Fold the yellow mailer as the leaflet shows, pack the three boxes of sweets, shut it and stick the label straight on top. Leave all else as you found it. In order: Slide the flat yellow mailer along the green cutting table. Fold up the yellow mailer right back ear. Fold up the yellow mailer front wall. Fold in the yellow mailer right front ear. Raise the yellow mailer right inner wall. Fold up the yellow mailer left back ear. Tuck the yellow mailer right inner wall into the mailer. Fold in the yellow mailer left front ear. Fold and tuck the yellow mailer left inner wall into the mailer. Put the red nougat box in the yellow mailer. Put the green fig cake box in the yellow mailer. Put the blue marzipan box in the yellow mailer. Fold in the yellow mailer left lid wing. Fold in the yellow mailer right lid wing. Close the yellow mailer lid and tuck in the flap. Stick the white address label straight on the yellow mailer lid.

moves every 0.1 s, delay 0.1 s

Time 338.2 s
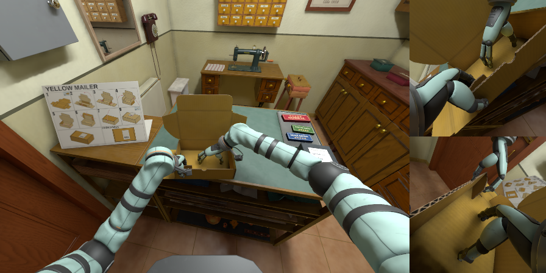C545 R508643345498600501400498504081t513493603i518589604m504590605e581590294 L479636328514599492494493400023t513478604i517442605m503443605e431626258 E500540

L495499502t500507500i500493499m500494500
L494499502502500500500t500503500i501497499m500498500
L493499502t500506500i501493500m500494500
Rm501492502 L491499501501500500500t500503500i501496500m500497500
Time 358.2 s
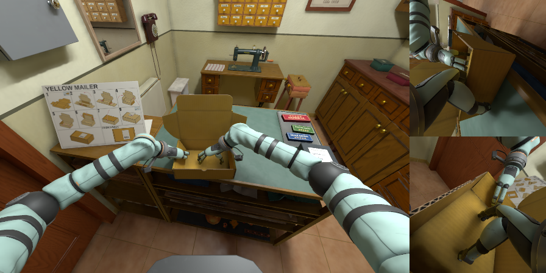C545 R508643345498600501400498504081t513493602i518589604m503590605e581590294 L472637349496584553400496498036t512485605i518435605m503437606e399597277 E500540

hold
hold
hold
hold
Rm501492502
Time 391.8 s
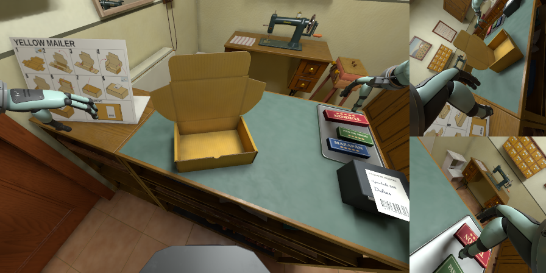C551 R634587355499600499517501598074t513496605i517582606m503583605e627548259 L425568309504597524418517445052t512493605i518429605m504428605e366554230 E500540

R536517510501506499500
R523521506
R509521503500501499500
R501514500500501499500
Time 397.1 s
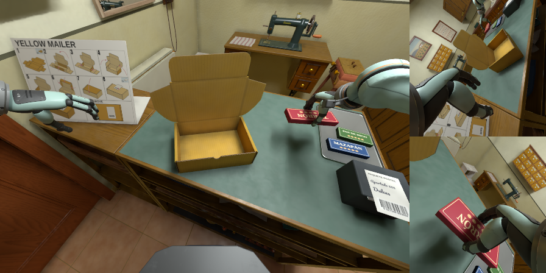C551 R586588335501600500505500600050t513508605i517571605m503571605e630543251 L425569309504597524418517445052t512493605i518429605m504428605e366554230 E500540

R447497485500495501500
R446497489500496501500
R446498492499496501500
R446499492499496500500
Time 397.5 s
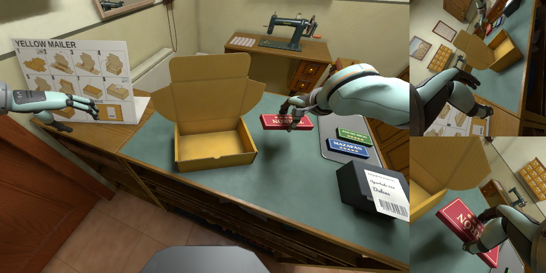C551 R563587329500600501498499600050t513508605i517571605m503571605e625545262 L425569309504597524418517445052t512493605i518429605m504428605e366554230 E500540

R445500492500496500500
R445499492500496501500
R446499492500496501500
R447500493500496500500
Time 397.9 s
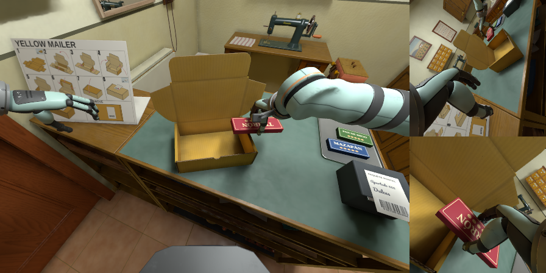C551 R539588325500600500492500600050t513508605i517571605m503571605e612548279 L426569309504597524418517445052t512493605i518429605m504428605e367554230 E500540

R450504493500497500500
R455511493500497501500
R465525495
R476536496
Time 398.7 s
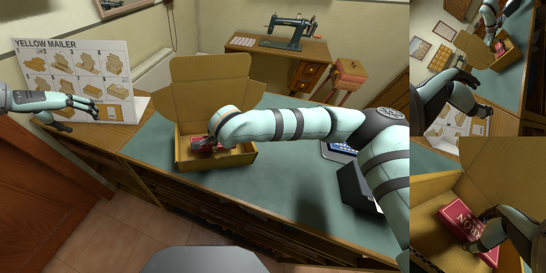C551 R508607322500600500486500599050t513508605i517571605m503571605e586561294 L426569309504597524418517445052t512493605i518429605m504428605e367554230 E500540

R501510499
R501505499
R501501499
hold
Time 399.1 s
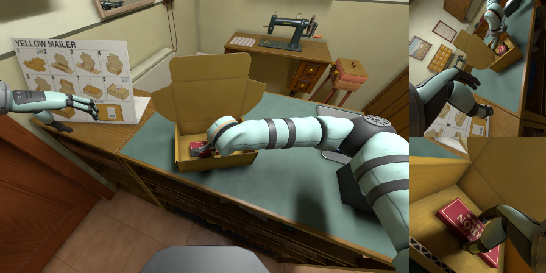C551 R508613322500600500486500599050t513508605i517571605m503571605e586565294 L426569309504597524418517445052t512493605i518429605m504428605e367554230 E500540

hold
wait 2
R503498499
hold
hold
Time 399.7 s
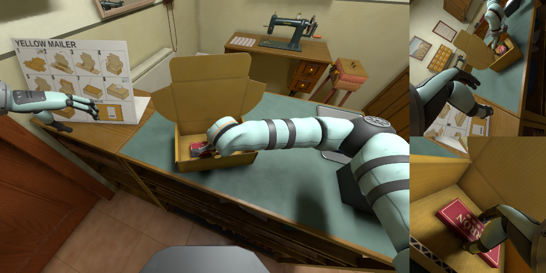C551 R508613322500600500486500599050t513508605i517570605m503571605e586565294 L426569309504597524418517445052t512493605i518429605m504428605e367554230 E500540

Ri500495500
R501499499t500505500i500498500m500498500
Rt500499500i500501500m500501500
hold
Rt500498500i500502500m500502500
Rt500498500i500502500m500502500
Rt500497500i500504500m500504500
Rt500492500i500510500m500510500
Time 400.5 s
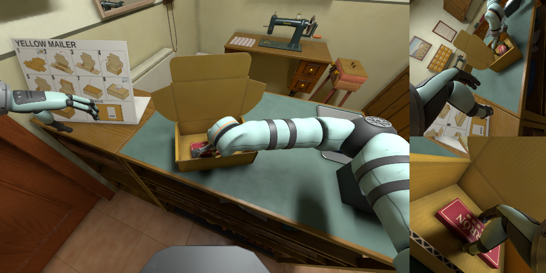C551 R508613322500600500486500599055t513505605i517573605m503573605e587565294 L426569309504597524418517445052t512493605i518429605m504428605e367554230 E500540

Ri500511500m500511500
Ri500506500m500510500
Ri501500500m500507500
Ri500498500
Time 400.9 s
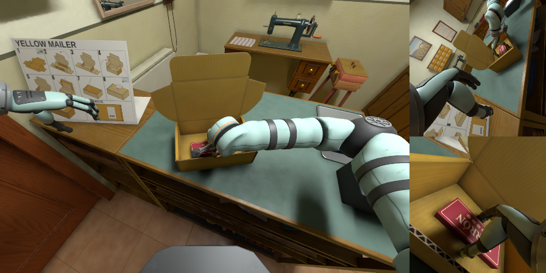C551 R508613322500600500486500599073t512498605i517583605m503583605e587565294 L426569309504597524418517445052t512493605i518429605m504428605e367554230 E500540

Rm500502500
R501495499m500500501
R501490499m500501500
R503479499t500504501i500497501m500498501
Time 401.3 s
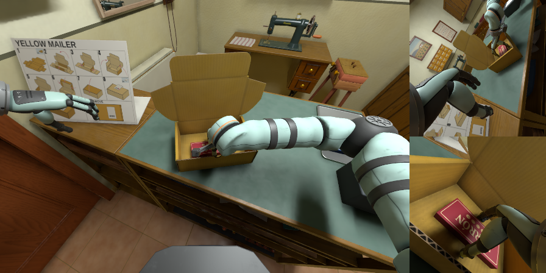C551 R508612322500600500486500599074t512497605i518581605m503586605e587565294 L426569309504597524418517445052t512493605i518429605m504428605e367554230 E500540

R507467500t500508501i500495501m500496500
R513459501t500499500i500501500
R520457501t500496499
R531465502
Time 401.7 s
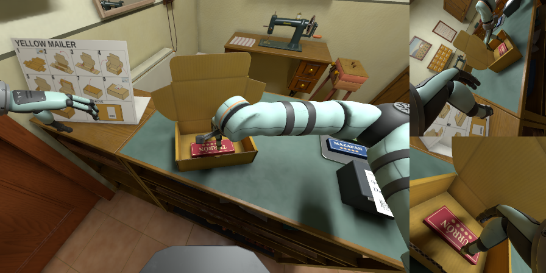C551 R512597322500600500486500599068t512501605i518579606m503583605e590556294 L426569309505597524418517445052t512493605i518429605m504428605e367554230 E500540

R543478504
R550489505
R554494505
R556495505
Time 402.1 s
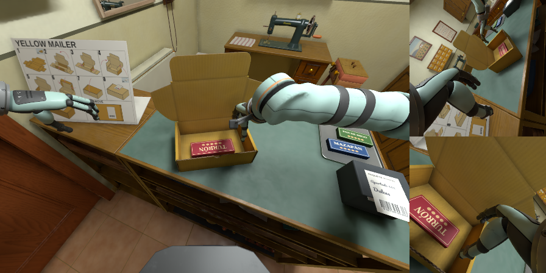C551 R531589324499600500486500599073t512496604i518582606m503582605e605550285 L426569309505597524418517445052t512493605i518429605m504428605e367554230 E500540

R556495505
R555495506
R555496506t500501500
R555497505501501499500
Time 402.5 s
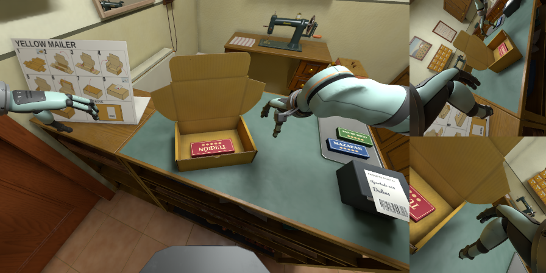C551 R555588327499600500486500599073t512496604i518582606m503582605e622547268 L425569309505597524418517445052t512493605i518429605m504428605e367554230 E500540

R555497505501503499500
R555498505500507500500
R556499505500510500500m500499500
R555501505500511499500
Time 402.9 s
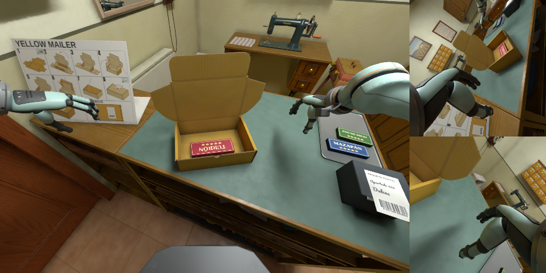C551 R580587330500600500493500600072t512497604i518582606m503582605e630542252 L425569309504597524418517445052t512493605i518429605m504428605e366554230 E500540

R554501505500512499500
R555501505500513500500
R555501504500513500500i500499500
R555500504500512499500
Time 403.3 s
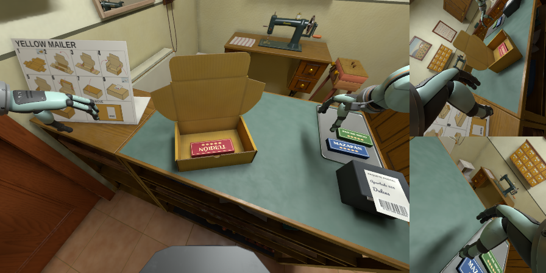C551 R604588333499600500512500599072t512497604i518582606m503581605e632538242 L425569309504597524418517445052t512493605i518429605m504428605e366554230 E500540

R555500505500512499500
R555501505500512499500
R554501505500512500500
R548506504500511500500
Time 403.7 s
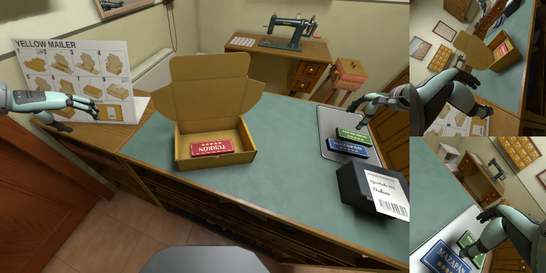C551 R629589336500600500530500596071t512497604i518581606m503581605e633537240 L425569309504597524418517445052t512493605i518429605m504428605e366554230 E500540

R539514503501509499500
R525519502501506499500
R511521500
R502515499
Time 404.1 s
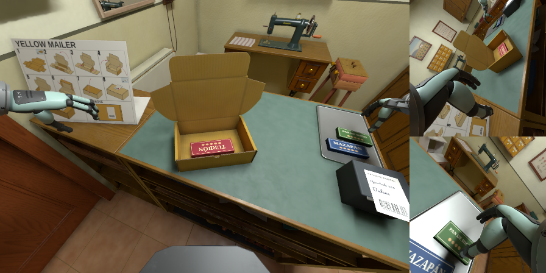C551 R644596337499600500540500591071t512497604i518581606m503581605e633540241 L425569309504597524418517445052t512493605i518429605m504428605e366554230 E500540

hold
hold
hold
hold
hold
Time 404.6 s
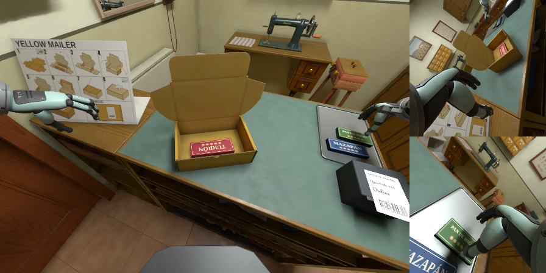C551 R644599337500600500540500591071t512497604i518581606m503581605e633542242 L425569309504597524418517445052t512493605i518429605m504428605e366554230 E500540

hold
R498498499
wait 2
R500499499t500501500
R499505499t500504501i500499500m500499500
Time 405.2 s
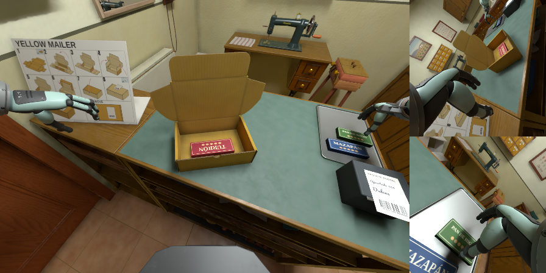C551 R643599337500600500540500592071t512497604i518581606m503581605e633542242 L425569309504597524418517445052t512493605i518429605m504428605e366554230 E500540

R499512498500501500500t500508501i500496501m500497500
R499519498t500501500i500501500m500499500
R498523497t500504500i500498500m500499500
R498521498t500497499i500501499m500499500
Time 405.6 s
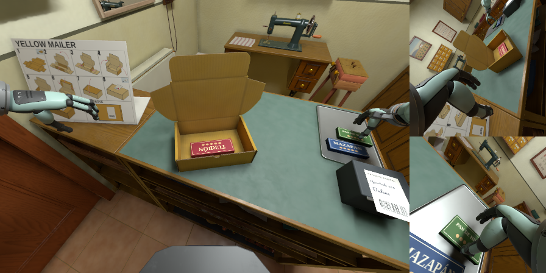C551 R643606337500600500541500591065t513502605i518579606m503580605e633544243 L425569309504597524418517445052t512493605i518429605m504428605e366554230 E500540

R500516499t500501500
R500510499t500497500i500501500
R499506499t500498500
hold
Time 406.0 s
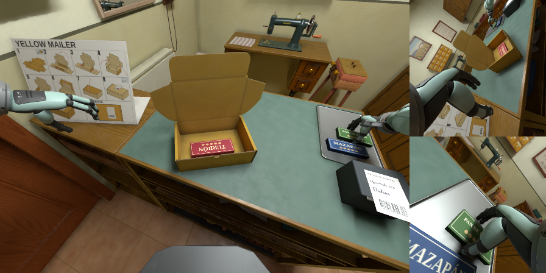C551 R643613336500600500541500591066t512501605i518580605m503579605e633547243 L425569309504597524418517445052t512493605i518429605m504428605e366554230 E500540

R500500498i500499500
hold
Rt500504500i500496500m500495500
Ri500496500
Ri500496500
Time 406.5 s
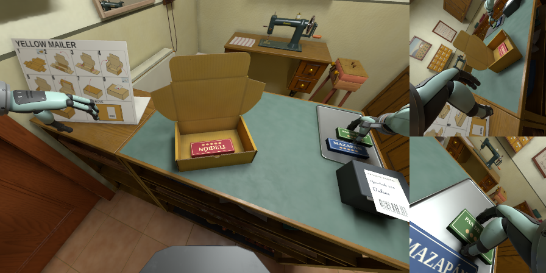C551 R643613336500600501541499591064t512501605i517577606m503578605e633547244 L425569310504597524418517445052t512493605i518429605m504428605e367554230 E500540

Rt500504500i500496500m500495501
Rt500504500i500496500m500495501
Rt500504500i500496500m500495500
Rt500504500i500496500m500495500
Rt500504500i500496500m500495500
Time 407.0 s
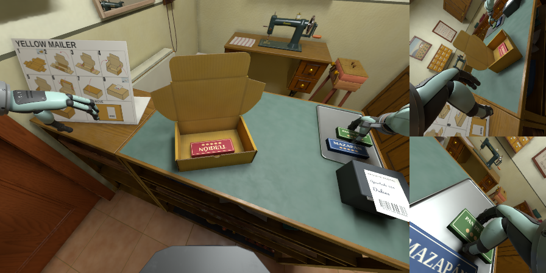C551 R643613337500600501541499591055t513505605i517572606m503574605e633547244 L425569310504597524418517445052t512493605i518429605m504428605e367554230 E500540

R500500499t500504500i500496500m500495500
Rt500499500i500501500m500495500
Rm500495500
Rt500503500i500499500m500499500
Rt501508500i500495500
Rt501513499i500492499m500498499
hold
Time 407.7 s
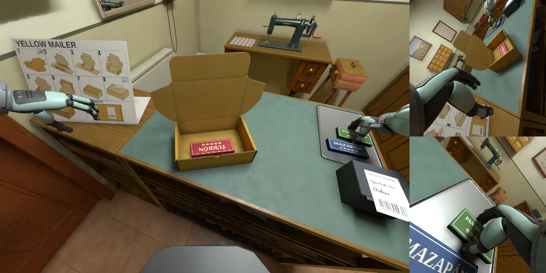C551 R643613337500600501541499591050t513507605i517569605m503570605e633547244 L425569310504597524418517445052t512493605i518429605m504428605e367554230 E500540

Rt500512499i500492499m500496499
Rt500512499m500495500
Ri500492500
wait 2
R500495499
R500489499
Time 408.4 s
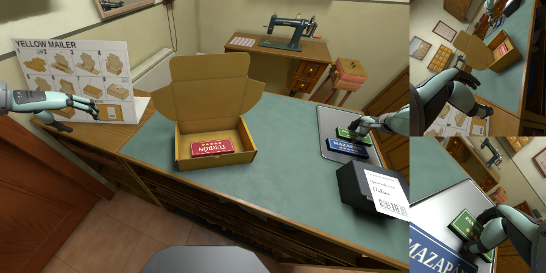C551 R643613337500600500541500591047t512508604i518568606m503568605e633547244 L425569310504597524418517445052t512493605i518429605m504428605e366554230 E500540

R496478500
R490469499
R481463498
R470462497500499500500
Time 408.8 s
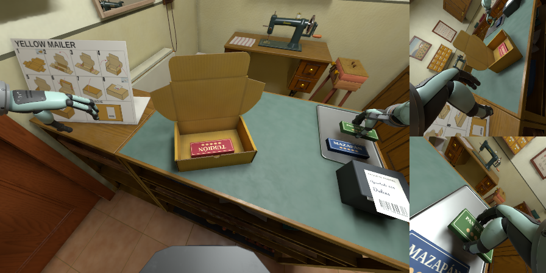C551 R640603336500600500541500591047t512508604i518568606m503568605e633544242 L425569309504597524418517445052t512493605i518429605m504428605e366554230 E500540

R461469496500497500500
R454478495500494500500
R450487494500492500500
R447492493499491501500
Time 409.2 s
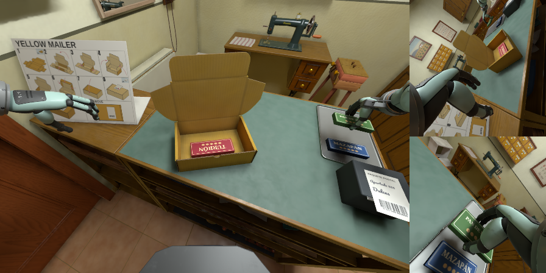C551 R622592335501600501535499594047t512508604i518568606m503568605e633539241 L425569309504597524418517445052t512493605i518429605m504428605e366554230 E500540

R445493494499490501500
R445493494500490500500
R445494493500490500500e495505518
R445494493500490501500
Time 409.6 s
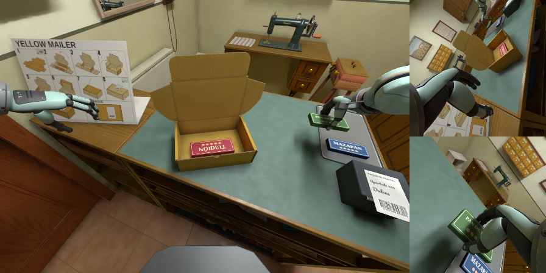C551 R598589332501600500522499598047t512508604i518568606m503568605e632540244 L425569309504597524418517445052t512493605i518429605m504428605e366554230 E500540

R446493494500491501500
R446493494500491501500
R446495493500491501500
R446497493500492500500
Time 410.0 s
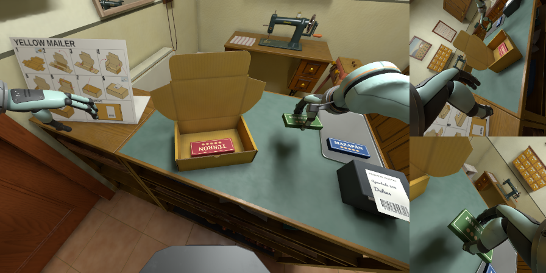C551 R574587329500600500508500600047t512508604i518568606m503568605e629543254 L425568309504597524418517445052t512493605i518429605m504428605e367554230 E500540

R446499493500494500500
R447500493500495501500
R446499492500495501500
R446499492500495501500
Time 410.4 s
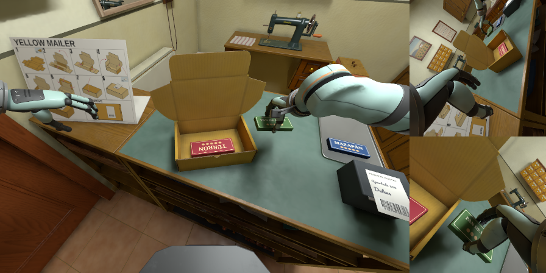C551 R550587327500600500499500600047t512508604i518568606m503568605e621547269 L426568309504597524418517445052t512493605i518429605m504428605e367554230 E500540

R447500493500495500500
R447500493500494500500
R448501492500495501500
R450504493500495501500
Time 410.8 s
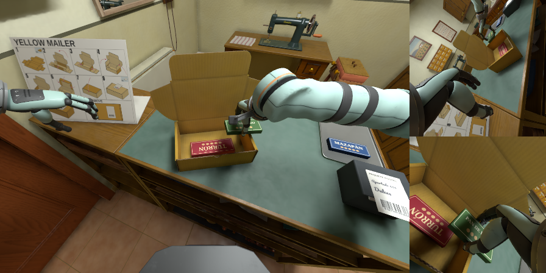C551 R526587324501600500491500600047t512508604i518568606m503568605e605549285 L426568309504597524418517445052t512493605i518429605m504428605e367554230 E500540

R458515494
R467526494500498501500
R478532495
R488531497
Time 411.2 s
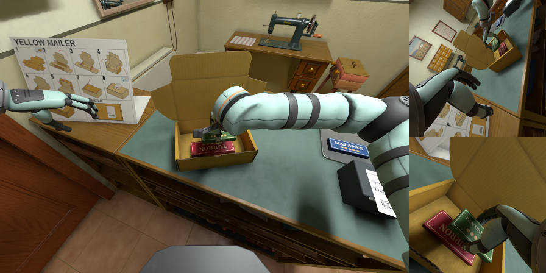C551 R509596321500600500486500599047t512508604i518568606m503568605e589553294 L426568309504597524418517445052t512493605i518429605m504428605e367554230 E500540

R495524498
R499516498
R501510499
R501506499
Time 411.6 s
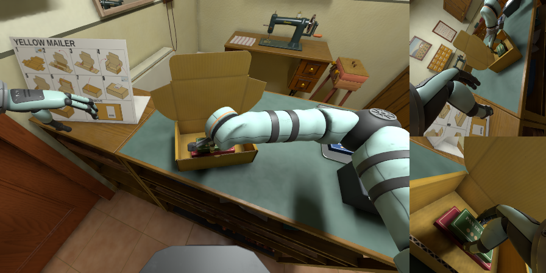C551 R506606321500600500486500599047t512508604i518568606m503568605e585561295 L426568309504597524418517445052t512493605i518429605m504428605e367554229 E500540

R501502499t502512499
hold
hold
hold
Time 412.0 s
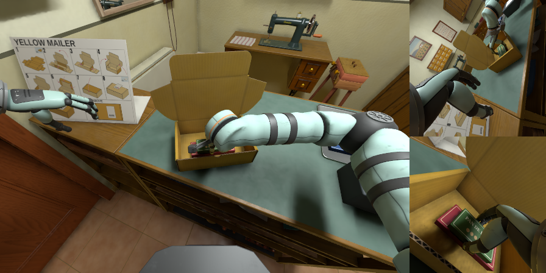C551 R506608321500600500486500599047t513509604i518568606m503568605e585563295 L426568309504597524418517445052t512493605i518429605m504428605e367554230 E500540

hold
R503499499
hold
hold
hold
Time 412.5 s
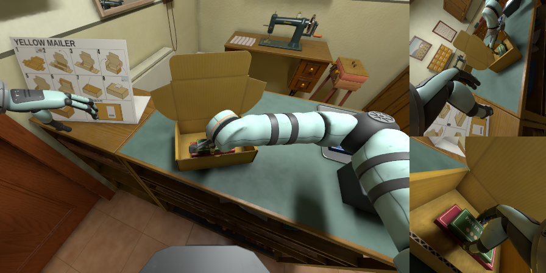C551 R507608321500600500486500599048t513508604i518568606m503569605e586563294 L426568309504597524418517445052t512493605i518429605m504428605e367554230 E500540

Rt500506500i500496500m500498500
Rt499500500i500500501m500499500
Rt500499500i500501500m500501500
Rt500499500i500502500m500502500
Rt500498500i500502499m500503500
Rt500498500i500503500m500503500
Rt500496500i500504500m500504500
Rt500498500
hold
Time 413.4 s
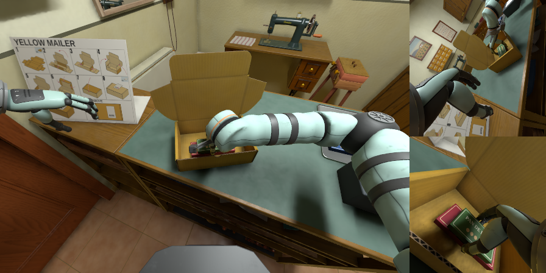C551 R507608321500600500486500599057t513504604i518573606m503573605e586563294 L426568309504597524418517445052t512493605i518429605m504428605e367554230 E500540

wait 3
R501496499
R503491499
R506482499i500501500m500501500
R510471500
